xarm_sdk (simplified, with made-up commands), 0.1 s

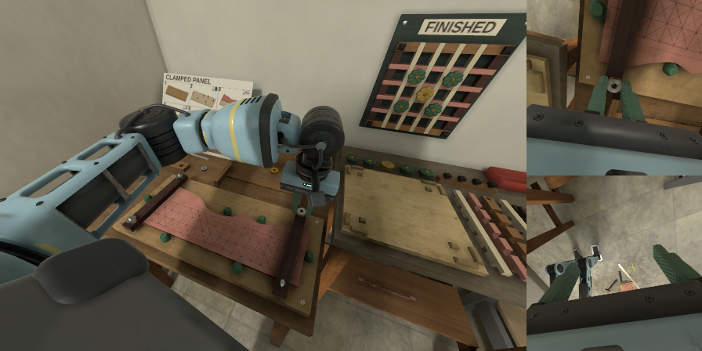R 379 -399 955, 0 1 -100, 1 -100 -1, 110. L 497 85 882, 0 1 -100, -14 99 1, 21. Base. Head 29 41. Camera 215 40 1230, 66 36 -66, 48 -88 0
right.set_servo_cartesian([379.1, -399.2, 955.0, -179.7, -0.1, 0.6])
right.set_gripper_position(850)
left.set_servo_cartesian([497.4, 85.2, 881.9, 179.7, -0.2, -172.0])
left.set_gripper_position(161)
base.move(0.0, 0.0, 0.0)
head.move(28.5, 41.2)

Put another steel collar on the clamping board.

right.set_servo_cartesian([378.9, -399.1, 954.7, -179.7, -0.1, 0.6])
left.set_servo_cartesian([509.5, 87.1, 878.9, 179.7, -0.1, -172.1])
left.set_gripper_position(0)
base.move(0.0, 0.2, 0.0)
